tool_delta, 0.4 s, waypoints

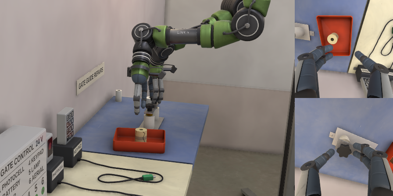R 51 531 1878, 1 100 0, 28 0 -96, 46, tips 0 -32 146, 12 31 147, -12 30 147. L -8 479 1572, 0 100 0, -12 0 -99, 55, tips 0 37 145, 12 -35 146, -12 -35 147. Base. Camera 633, 1 27 96, 100 -4 0

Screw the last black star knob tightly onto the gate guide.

R500500500500499495479t500514497i500488498m500487498 L500500500500500500501t500500500i500500500m500500500 B500500500
